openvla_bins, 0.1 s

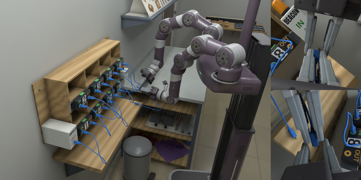R 31 -14 1655, -58 78 -25, -37 -53 -76, 28. L 53 0 1633, -80 -24 55, 37 52 77, 12. Base. Camera 902, 3 -87 -48

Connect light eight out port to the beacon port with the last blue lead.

128 125 130 129 130 130 75 128 128 128 128 128 128 0 128 128 128
